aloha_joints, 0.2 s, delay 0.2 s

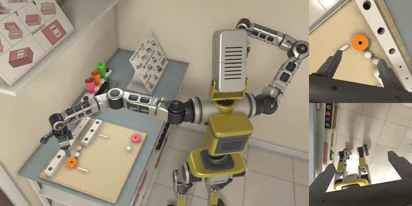R joints 144 40 -112 101 -48 98 -124, 366 -171 415, 0 0 -100, 0 -100 0, 110. L joints 90 61 95 53 -93 -86 -8, 80 763 146, 0 0 -100, 96 27 0, 74. Torso joints 423. Base. Camera -760 456 1250, 71 -12 -70, -14 -99 2
[1.567, 1.060, 1.663, 0.931, -1.618, -1.497, -0.142, 0.68, 2.519, 0.693, -1.947, 1.760, -0.834, 1.717, -2.160, 1.00, 0.423, 0.000, 0.000, 0.000]

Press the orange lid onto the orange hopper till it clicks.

[1.427, 1.084, 1.937, 0.883, -1.674, -1.340, -0.147, 0.68, 2.517, 0.695, -1.949, 1.764, -0.837, 1.713, -2.159, 1.00, 0.425, 0.000, 0.000, 0.000]
